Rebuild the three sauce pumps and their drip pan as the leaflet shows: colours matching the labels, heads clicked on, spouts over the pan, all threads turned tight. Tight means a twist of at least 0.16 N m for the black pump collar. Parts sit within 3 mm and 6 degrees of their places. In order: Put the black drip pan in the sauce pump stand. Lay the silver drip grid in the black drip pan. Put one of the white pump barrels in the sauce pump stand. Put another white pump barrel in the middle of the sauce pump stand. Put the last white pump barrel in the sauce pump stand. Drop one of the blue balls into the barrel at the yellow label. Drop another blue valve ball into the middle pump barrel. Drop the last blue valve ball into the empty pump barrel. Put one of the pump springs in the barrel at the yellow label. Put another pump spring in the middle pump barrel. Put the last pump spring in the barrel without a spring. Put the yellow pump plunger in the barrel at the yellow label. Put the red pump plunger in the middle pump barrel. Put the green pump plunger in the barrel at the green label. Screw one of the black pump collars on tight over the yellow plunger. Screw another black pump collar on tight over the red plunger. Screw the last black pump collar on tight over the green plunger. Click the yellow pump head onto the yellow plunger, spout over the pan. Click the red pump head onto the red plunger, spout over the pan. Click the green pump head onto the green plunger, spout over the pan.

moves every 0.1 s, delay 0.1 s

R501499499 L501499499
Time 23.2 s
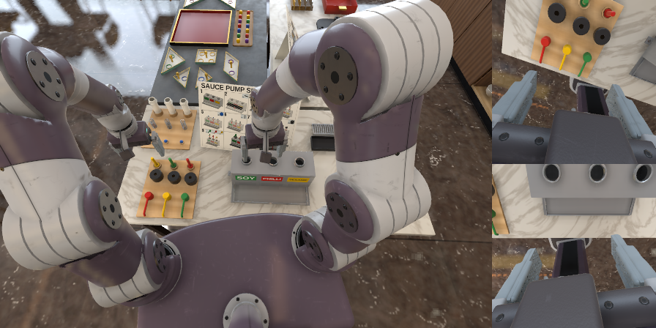C562 R515651336500600500599500514094e534538296 L424654339500600501599500515094e439545296

B501496500
B504485500
B508470500
B512458500
B514450500
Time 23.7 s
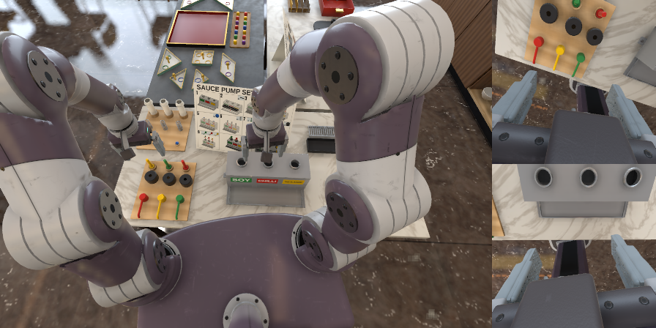C562 R517650337500600500599500514094e536538297 L426654340501600501599499515094e442545297

B515446500
B514447500
B513453500
B510463500
B507476500
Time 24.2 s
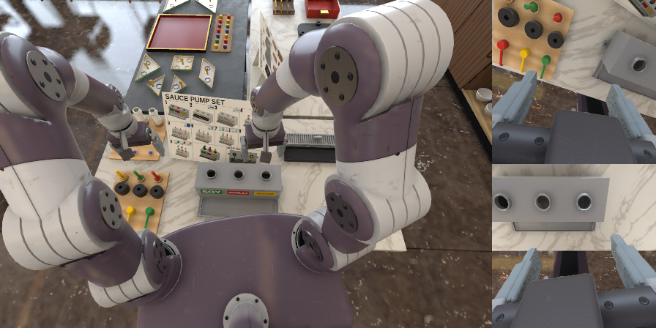C562 R514651336499600500599501514094e532538295 L424654339500600500599500515094e438545295

R496499497 L496500497 B503490500
hold
hold
hold
hold
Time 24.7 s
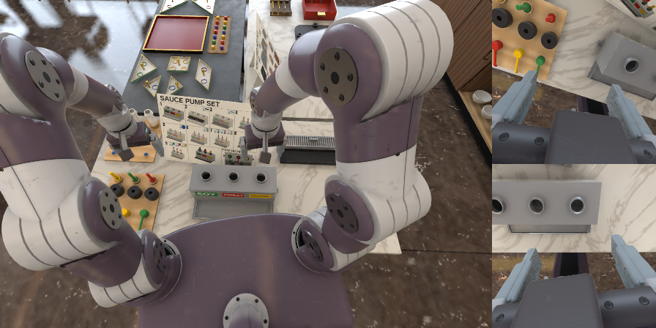C562 R515650336500600500599500514094e535538297 L425654339501600501599499515094e441545296

hold
R507504502500497500460 L496500497
R512508505500493500460 L486501491500500501500
R522516510500486500460 L473503485
R532524516500480500472 L462504480
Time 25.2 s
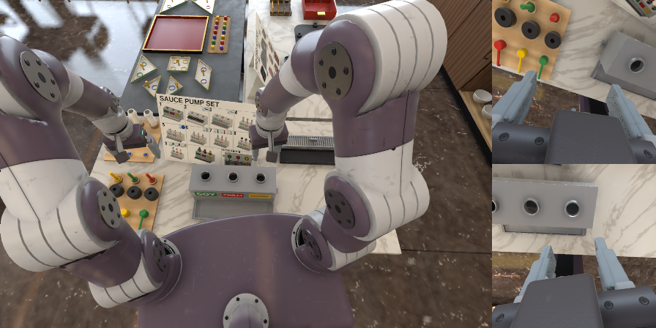C562 R521655339500600500597501526043e535540301 L418655336500600501599500515094e436545295

R541530521501475500500 L453505476
R547534524501472500500 L448506474
R550536525501470500500 L446507472
R550536524501470499500 L446507471499500501500
R550536524501470499500 L450505474
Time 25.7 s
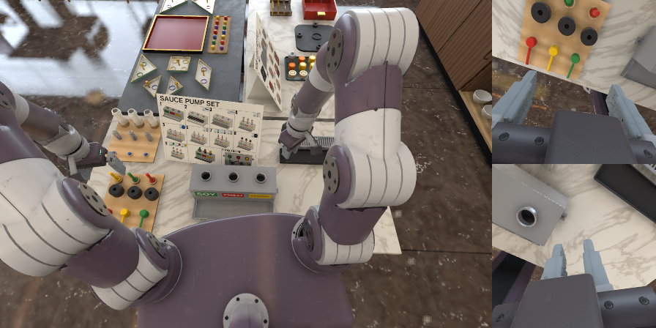C562 R543672351498600499574502567026e543550317 L392659323500600501599499515094e424548291

R550536525501470499500 L457504478
R551536525502471499500 L470503484
R550535525502471499500 L482502490
R546532523501473499500 L492500495
R539528519501477499500
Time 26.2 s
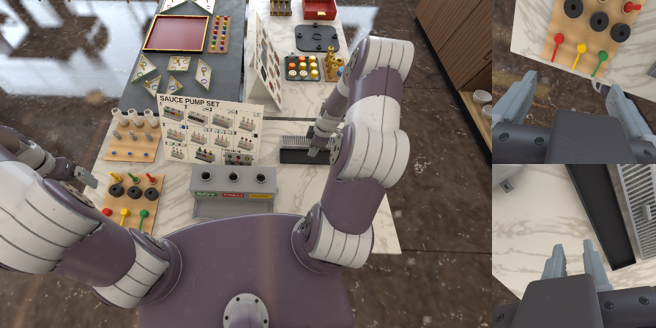C562 R570692364498600498527502596026e561570334 L375661314500600500599500515094e412552287

R528519513502484499500
R517511508502490499500
R508504504
hold
hold
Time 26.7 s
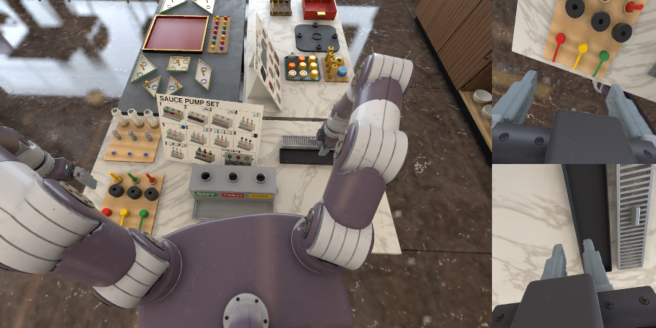C562 R580700370499600500506501600026e569581338 L374661314499600500599501515094e412552287

R500499499500500499500
hold
hold
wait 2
L500499498
R500498499 L500499497
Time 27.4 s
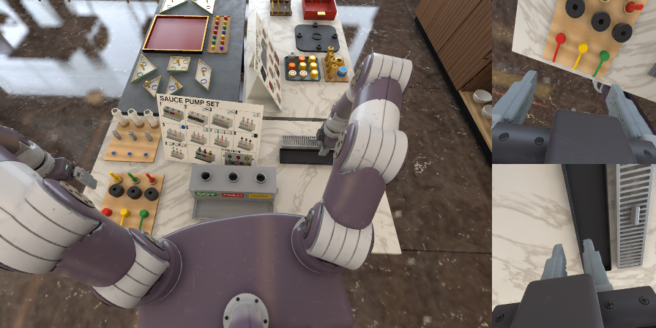C562 R580700370500600499506501600026e569581338 L374661314499600500599501515094e412552287

hold
hold
hold
R500506499
R500513499
R500525500501499500500
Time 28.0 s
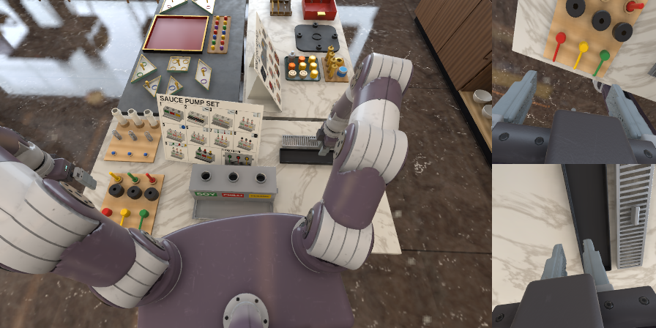C562 R580702370500600499506501600026e569584339 L374661314499600500599501515094e412552287

R499535500
R498539499
R498538499
R499529499
R499517499
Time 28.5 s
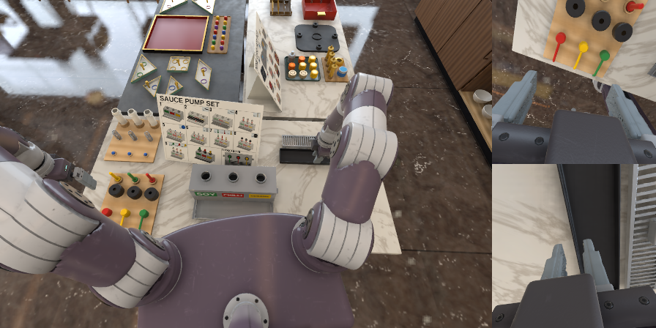C562 R579721370500600499505501600026e570601343 L374661314499600500599501515094e412552286

R499507499
hold
hold
R500504499
R500508499
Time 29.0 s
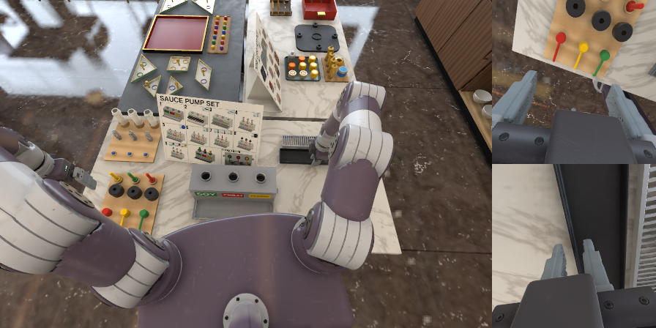C562 R579724370500600500505500600026e570603343 L374661314499600500599501515094e412552287

R500509500
R500509500
R500505499
hold
hold
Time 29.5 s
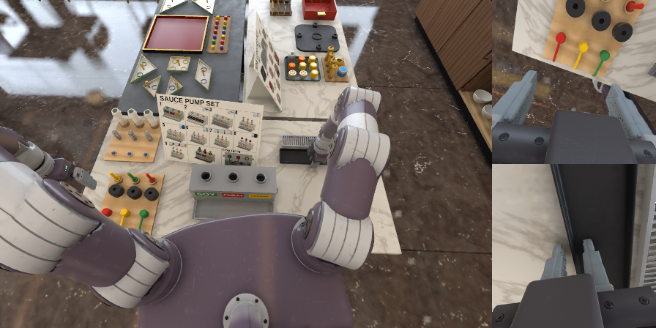C562 R579729370500600500505500600026e570607343 L374661314499600500599501515094e412552287

R500499499500500500474
hold
hold
hold
R501498500
R500492499
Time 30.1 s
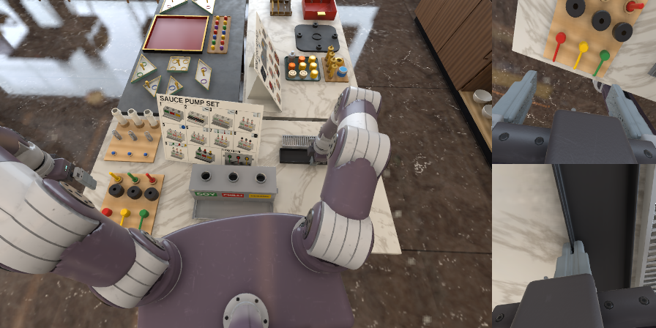C562 R579729370500600500505500600002e570607343 L374661314499600500599501515094e412552287

R499483498
R491470493
R483458487
R476450481
R470447478 L500499499
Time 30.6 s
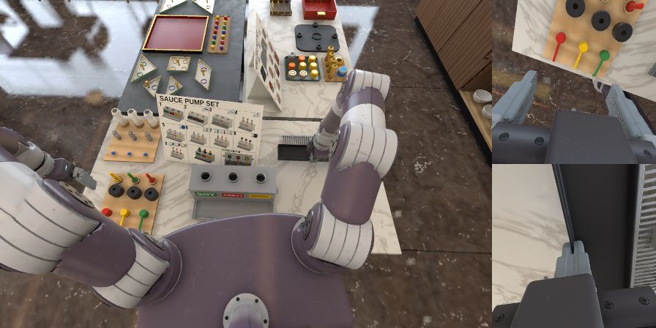C562 R574714366501600501505499600002e567594341 L374661314499600500599501515094e412552286

R467449476
R466455476
R465472475
R462488474
R455496471
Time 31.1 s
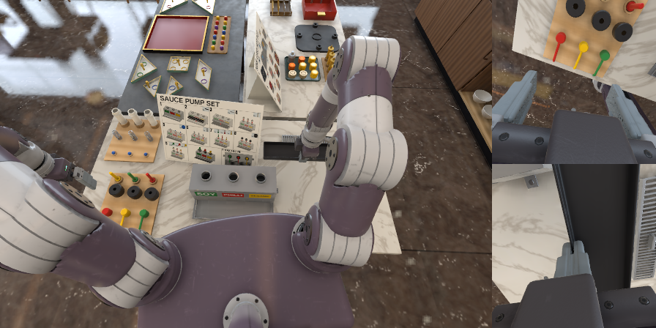C562 R553692352501600500505500600002e551567332 L375661314499600500599501515094e412552287

R448499466
R444500462
R444499461
R446499461
R447500460e456501466 Le500499500
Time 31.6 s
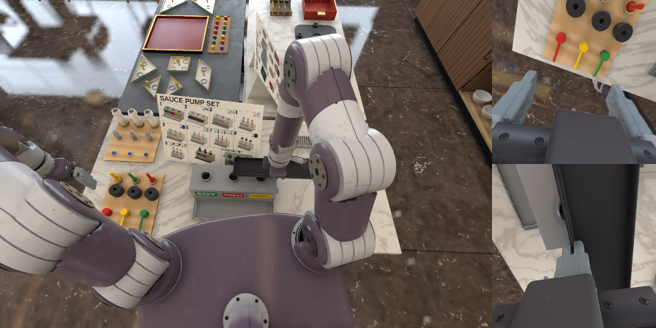C562 R523692332500600500505500600002e526565325 L375661314499600500599501515094e413552287

R448498460e461501456 Le499499501
R450497459e463500457
R456499462500499501500e469502460 Le499499501
R462504467e476507465
R470514474
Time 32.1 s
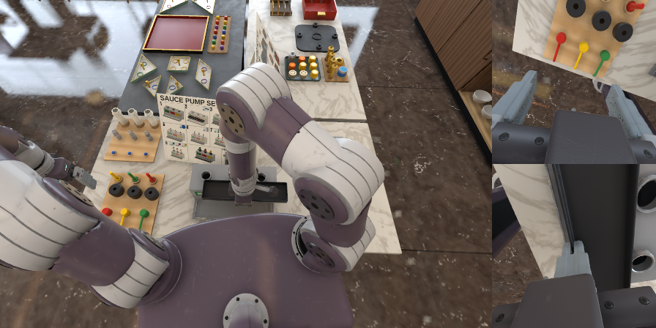C562 R500693313501600501505499600002e507566309 L375661314499600500599501515094e413551287

R480525480
R486536486
R491542491
R495534494
R497520496
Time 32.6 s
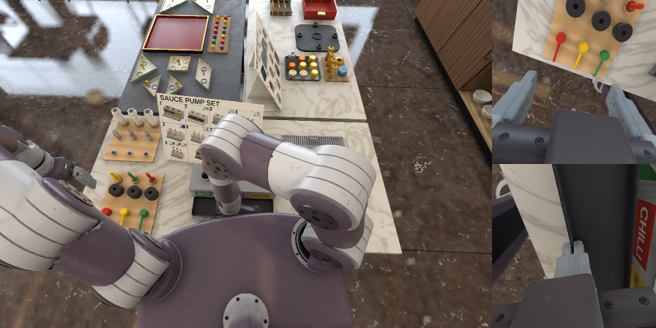C562 R491712304500600500504500600002e499585299 L375660314499600500599501515094e413551287

R499509498
hold
hold
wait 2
R502499500
R502500500
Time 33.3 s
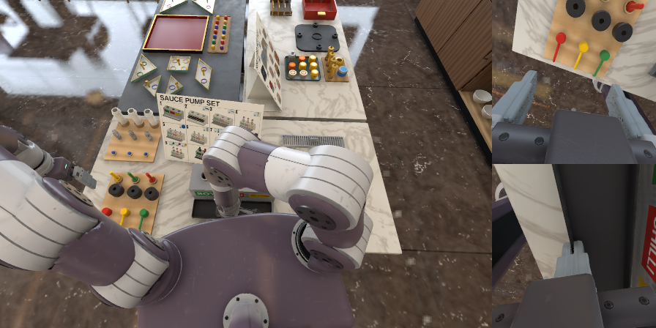C562 R490715304500600500505500600002e499588299 L375660314499600500599501515094e413551287

hold
hold
hold
R502505504
R502511508
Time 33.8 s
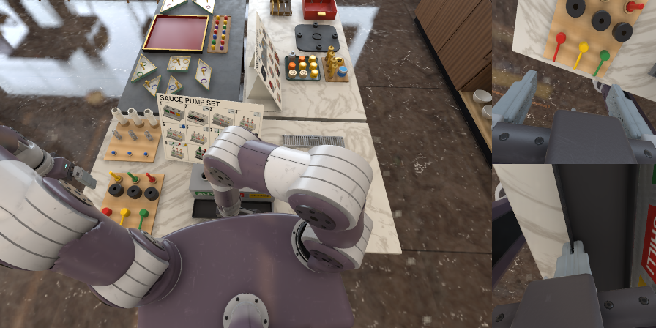C562 R490716305500600500504500600002e499589300 L375660314499600500599501515094e413551287

R502514509
R502515508
R501513505
R501511501
R501509499
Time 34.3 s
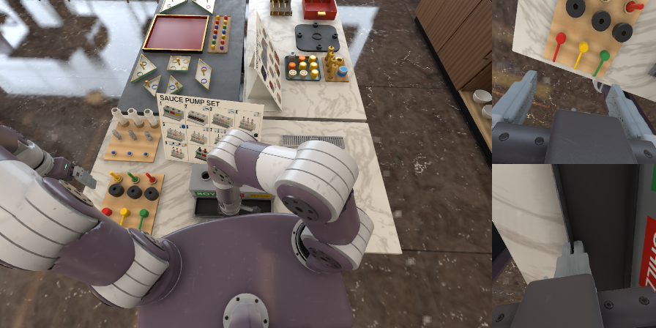C562 R491724308500600500505500600002e499597303 L375660314499600500599501515094e413551287

R501508499
R501504499500500500500
R501500500
hold
hold
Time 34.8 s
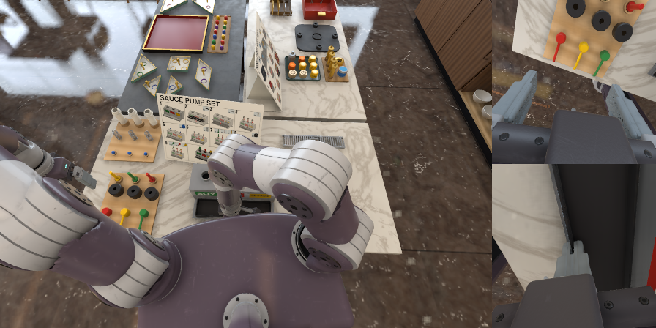C562 R491727308500600500505500600002e499600303 L375660314499600500599501515094e413551287

R501499499500500500540
R501499499500500500540
R501500499500500500540
hold
hold
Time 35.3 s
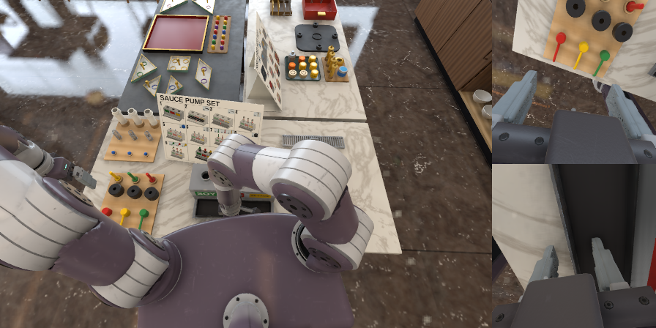C562 R491727308500600500505500600053e499600303 L375660314499600500599501515094e413551287

hold
R501498499
R501492499
R502483500
R504468501
R506455503
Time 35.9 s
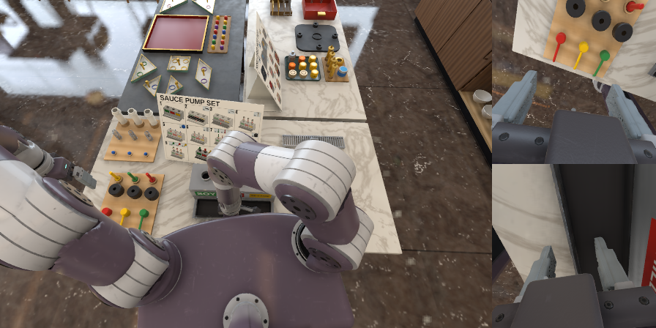C562 R491721308500600500504500600053e500592303 L375660314499600500599501515094e413551287

R509448506
R513449510
R520462515
R526477520
R532486526
